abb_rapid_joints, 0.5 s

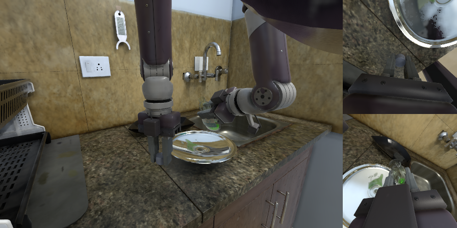R joints 5 50 58 87 -1 -84 -40, 495 -220 974, 93 -6 -36, 18 -78 59, 30. L joints -28 66 18 73 0 23 151, 447 -20 891, -1 1 -100, -84 -54 1, 26. Torso joints 880. Camera 124 150 1116, 81 -51 -28, -54 -84 -3
T_ROB_R: MoveAbsJ [4.7,49.6,57.9,87.3,-1.2,-83.7,-39.9], vmax, fine, tool0;
T_ROB_R: g_MoveTo 30.2;
T_ROB_L: MoveAbsJ [-28.5,65.6,18.3,73.5,-0.3,23.5,151.4], vmax, fine, tool0;
T_ROB_L: g_MoveTo 26.3;
Set_torso [880.4];

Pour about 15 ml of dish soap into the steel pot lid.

T_ROB_R: MoveAbsJ [8.8,55.2,58.4,80.8,-1.1,-89.0,-57.9], vmax, fine, tool0;
T_ROB_R: g_MoveTo 20.4;
T_ROB_L: MoveAbsJ [-27.6,74.7,18.6,66.9,0.0,20.1,150.0], vmax, fine, tool0;
T_ROB_L: g_MoveTo 46.3;
